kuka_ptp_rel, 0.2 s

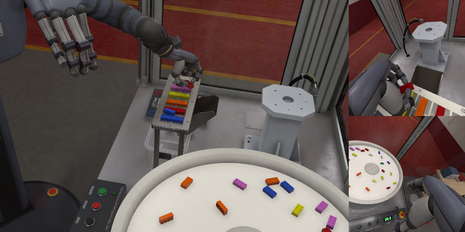R joints 118 10 -80 65 -102 94 -126, 610 -10 1381, 0 0 -100, 100 0 0, 96, tips 15 -12 123, 21 106 124, 4 106 125, -13 107 122, -28 104 102. L joints 2 55 1 124 19 -107 106, 446 467 1019, 31 -3 -95, -9 -100 0, 4, tips 18 -32 107, 18 -59 108, 6 -45 63, -10 -43 56, -22 -42 51. Torso joints 783. Base. Camera 1146 -297 1721, -55 56 -62, 68 73 6

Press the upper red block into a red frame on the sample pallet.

L: PTP_REL {A1 -0.88, A2 0.10, A3 1.05, A4 0.29, A5 0.06, A6 -0.48, A7 0.44}
L: GRIP(0.0)
